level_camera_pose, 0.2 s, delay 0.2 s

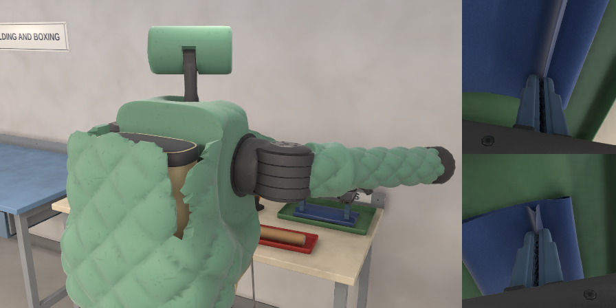R 486 766 1665, 0 100 0, -45 0 -89, 3. L 311 765 1752, 0 100 0, -45 0 -89, 3. Base. Camera 799, 0 28 96, 100 1 0
R621691666500600500455500411003 L578691688500600500455500411003 B500500500

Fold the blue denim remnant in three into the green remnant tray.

R621696666500600500455500411005 L578695688500600500455500411005
